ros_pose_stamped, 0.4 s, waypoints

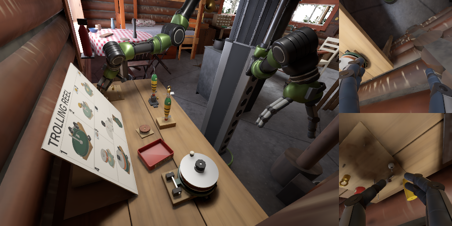R 694 -226 905, 44 -16 -88, 63 76 17, 38, tips 0 -28 146, 12 27 147, -12 27 146. L 308 471 1033, 21 17 -96, -66 75 -1, 126, tips 0 75 145, 12 -74 147, -12 -74 147. Base. Camera 826 556 1318, -48 -65 -59, -83 54 9
right_pose: {position: {x: 0.6939, y: -0.2261, z: 0.9054}, orientation: {x: 0.346, y: 0.907, z: 0.004, w: 0.242}}
right_gripper: {position: 0.0382}
right_thumb: {thumb_x: 0.0000, thumb_y: -0.0285, thumb_z: 0.1459}
right_index: {index_x: 0.0115, index_y: 0.0268, index_z: 0.1471}
right_middle: {middle_x: -0.0115, middle_y: 0.0269, middle_z: 0.1464}
left_pose: {position: {x: 0.3077, y: 0.4710, z: 1.0335}, orientation: {x: -0.352, y: 0.926, z: 0.045, w: 0.128}}
left_gripper: {position: 0.1261}
left_thumb: {thumb_x: 0.0000, thumb_y: 0.0752, thumb_z: 0.1454}
left_index: {index_x: 0.0115, index_y: -0.0741, index_z: 0.1465}
left_middle: {middle_x: -0.0115, middle_y: -0.0741, middle_z: 0.1465}
base: {forward: 0.0000, left: 0.0000, turn_left: 0.000}

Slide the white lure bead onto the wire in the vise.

right_pose: {position: {x: 0.6941, y: -0.2263, z: 0.9048}, orientation: {x: 0.347, y: 0.906, z: 0.004, w: 0.242}}
right_gripper: {position: 0.0546}
right_thumb: {thumb_x: 0.0000, thumb_y: -0.0415, thumb_z: 0.1489}
right_index: {index_x: 0.0115, index_y: 0.0408, index_z: 0.1501}
right_middle: {middle_x: -0.0115, middle_y: 0.0409, middle_z: 0.1504}
left_pose: {position: {x: 0.3078, y: 0.4711, z: 1.0334}, orientation: {x: -0.352, y: 0.926, z: 0.044, w: 0.127}}
base: {forward: -0.0003, left: -0.0007, turn_left: 0.000}
